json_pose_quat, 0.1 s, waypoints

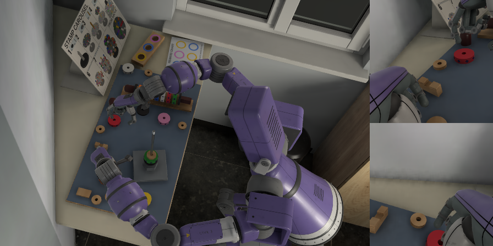R 669 -136 67, 3 34 -94, 100 -10 0, 39, tips 15 10 114, 15 84 116, 6 44 74, -10 40 66. L 661 30 32, -19 -28 -94, -82 58 0, 27, tips 16 -18 107, 16 -75 108, 6 -44 74, -10 -40 66. Base. Camera 390 740 1539, 2 -54 -84, -97 -21 12
{"right": {"position": [0.669, -0.136, 0.067], "rotation": [0.119, -0.730, -0.661, -0.128], "gripper": 0.039, "thumb": [0.015, 0.010, 0.114], "index": [0.015, 0.084, 0.116], "middle": [0.006, 0.044, 0.074], "ring": [-0.010, 0.040, 0.066]}, "left": {"position": [0.661, 0.030, 0.032], "rotation": [0.151, 0.453, -0.875, 0.079], "gripper": 0.027, "thumb": [0.016, -0.018, 0.107], "index": [0.016, -0.075, 0.108], "middle": [0.006, -0.044, 0.074], "ring": [-0.010, -0.040, 0.066]}, "base": [0.000, 0.000, 0.000]}

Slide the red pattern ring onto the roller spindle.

{"right": {"position": [0.697, -0.152, 0.051], "rotation": [0.114, -0.753, -0.635, -0.132], "middle": [0.006, 0.043, 0.073], "ring": [-0.010, 0.040, 0.065]}, "left": {"position": [0.660, 0.030, 0.033], "rotation": [0.154, 0.452, -0.875, 0.080], "ring": [-0.010, -0.040, 0.065]}}
